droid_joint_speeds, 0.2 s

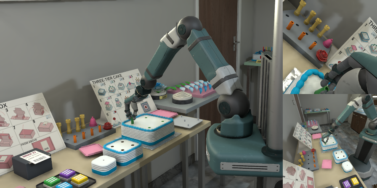R joints 39 31 109 0 -5, 523 -364 876, 1 -8 -100, 82 -58 5, 5, tips 15 36 124, 24 56 125, 7 57 125. Torso joints 569. Base. Camera 167 1212 1413, 18 -95 -25, -98 -18 -5

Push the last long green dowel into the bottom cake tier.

[0.00, 0.12, 0.00, -0.13, 0.00, 1.00, 0.000, 0.000, 0.000, 0.000, 0.000, 0.000, 0.000, 0.000, 0.000, 0.000, 0.000, 0.000, 0.00]
